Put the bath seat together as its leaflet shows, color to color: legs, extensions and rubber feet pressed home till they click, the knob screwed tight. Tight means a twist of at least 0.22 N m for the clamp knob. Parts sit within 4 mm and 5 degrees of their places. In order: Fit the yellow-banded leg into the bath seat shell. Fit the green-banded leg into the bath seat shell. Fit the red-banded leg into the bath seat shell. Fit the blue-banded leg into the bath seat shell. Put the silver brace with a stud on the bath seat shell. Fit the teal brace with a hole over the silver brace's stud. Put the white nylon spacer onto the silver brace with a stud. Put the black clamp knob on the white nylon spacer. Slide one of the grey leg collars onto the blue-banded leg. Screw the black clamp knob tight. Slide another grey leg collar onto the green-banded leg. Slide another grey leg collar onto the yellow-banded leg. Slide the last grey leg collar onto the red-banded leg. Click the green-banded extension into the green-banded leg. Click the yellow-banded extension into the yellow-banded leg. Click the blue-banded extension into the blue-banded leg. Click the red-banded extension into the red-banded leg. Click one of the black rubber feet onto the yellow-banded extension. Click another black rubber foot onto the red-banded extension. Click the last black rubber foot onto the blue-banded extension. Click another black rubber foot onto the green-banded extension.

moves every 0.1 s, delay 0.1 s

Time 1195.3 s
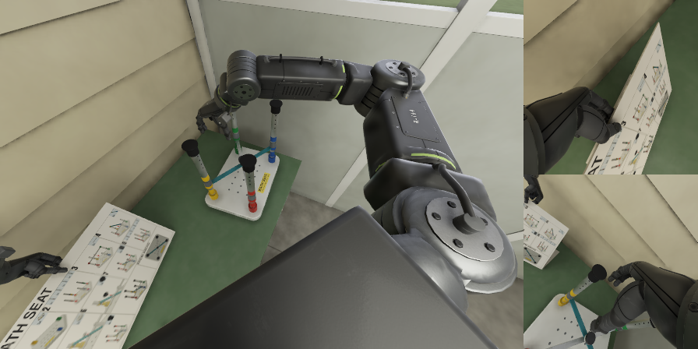C556 R472587348497600503408496539069t512499605i520580606m505580606r492534555l482532550e570549337 L359645267556581486561448440000t515468603i519455605m505461602r491464547l482465543e385568199

hold
Lt495484493i499513494m500502499
Lt497494498i501505498m500501499
Lt500501500i501499500m500500499
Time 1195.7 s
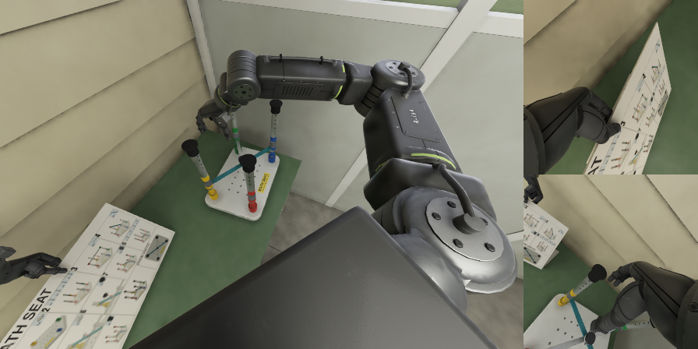C556 R472586348497600503408496539069t512499605i520580606m505580606r492534555l482532550e570549337 L360645266556581485560448440000t514468603i515456605m505461603r491464547l482465543e385568199

Lt500502500i502498500m500499500
Lt499502500i500498500m500498500
Lt499502500i500498500m500497501
Lt499505500i500493500m500491501r500501501l500500501
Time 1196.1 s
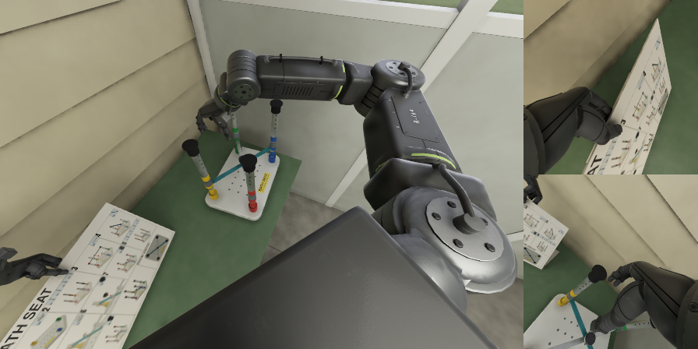C556 R473586348497600503408496539069t512499605i520580606m505580606r492534555l482532550e571549337 L360646266556581485560447440003t515472603i517453605m505459602r491464547l482465543e385568199

Lt498513500i501488500m500483502r500500503
Lt498517501i502483501m501479502r500501504l500501503
Lt499514501i502485501m501481502r500501502l501502505
Lt500507501r500502503
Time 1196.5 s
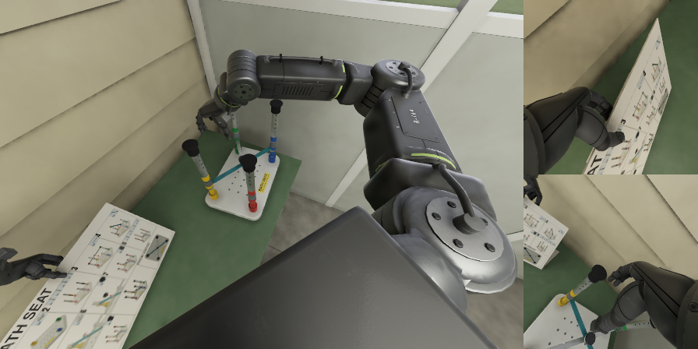C556 R473586348497600503408496539069t512499605i520580606m505580606r492534555l482532550e571549337 L360646266556581485560447440037t513487604i519437606m505438605r491465551l482466546e385568199

Lt500502500r500501503l500500503
Lm500498500r500501503l500500501
Ll500500501
L501498500r500500502
L497492501l500500501
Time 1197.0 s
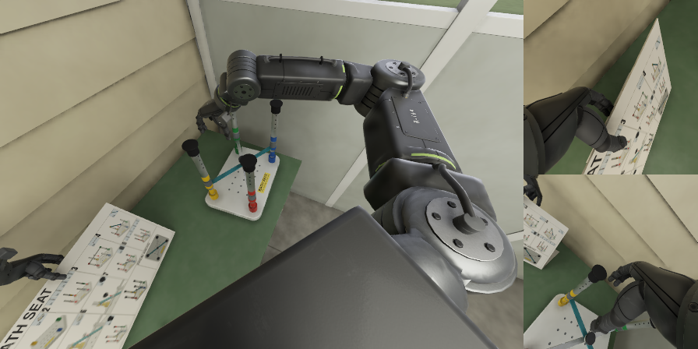C556 R473586348497600503408496539069t512499605i520580606m505580606r492534555l482532550e571549337 L360646266556581485560447440044t513489604i519433606m506432605r492467554l482467549e385568199

L492484502
L487476502
L486471502l501500501
L486465502
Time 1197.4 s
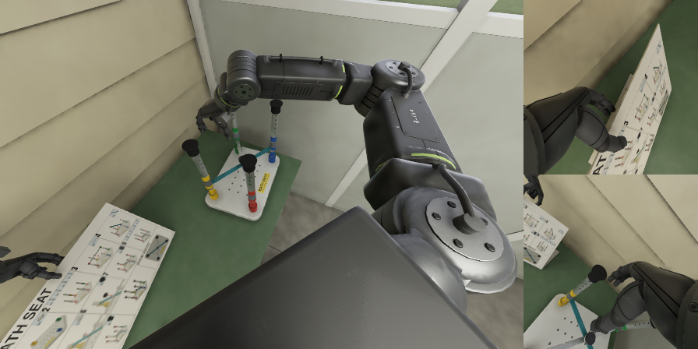C556 R473586348497600503408496539069t512499605i520580606m505580606r492534555l482532550e571549337 L357642266556581485560447440044t513489604i519433606m506432605r491466555l482467550e385566200

L488461502
L490461501
L493465501
L496476501
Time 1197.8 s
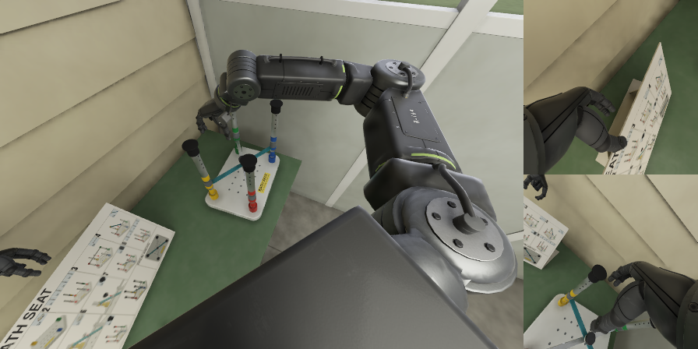C556 R473586348498600503408496539069t512499605i520580606m505580606r492534555l482532550e571549337 L353631267556581485560447440044t513489604i519433606m506432605r492466555l482467550e384563199

hold
L500494500
hold
hold
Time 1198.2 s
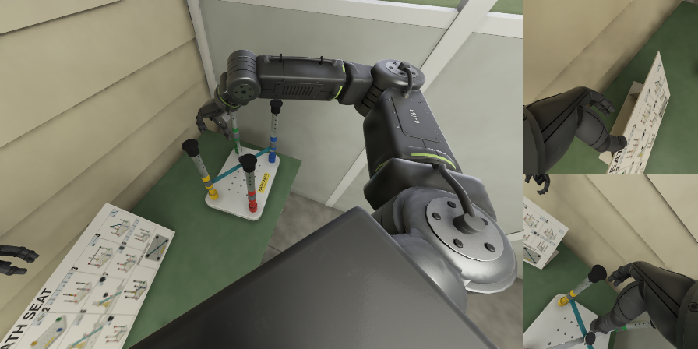C556 R473586348497600503408496539069t512499605i520580606m505580606r492534555l482532550e571549337 L352626267556581485560447440044t513489604i519433606m506432605r492466555l482467550e384562200

hold
hold
hold
hold
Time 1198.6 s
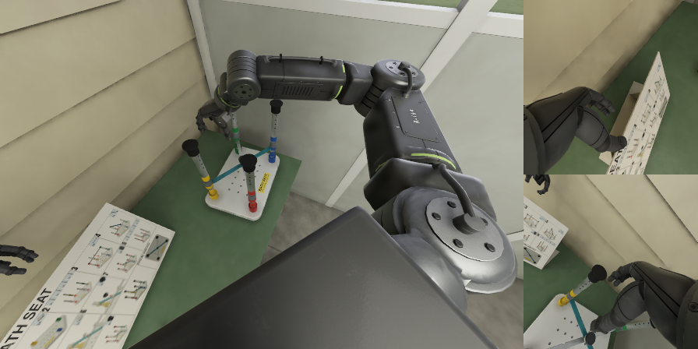C556 R473586348497600503408496539069t512499605i520580606m505580606r492534555l482532550e571549337 L352626267556581485560447440044t513489604i519433606m506432605r492466555l482467550e384562200

hold
hold
hold
hold
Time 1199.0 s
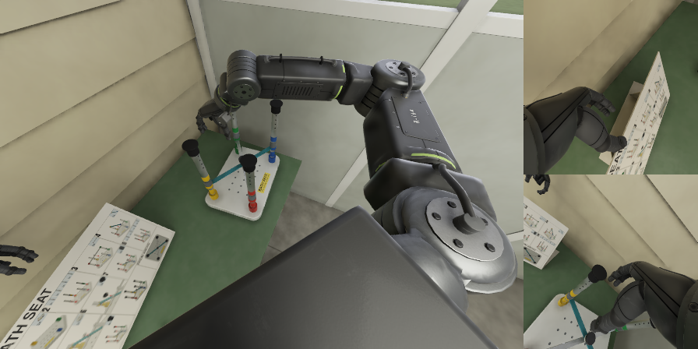C556 R473586348498600503408496539069t512499605i520580606m505580606r492534555l482532550e571549337 L352626267556581485560447440044t513489604i519433606m506432605r492466555l482467550e384562200

done
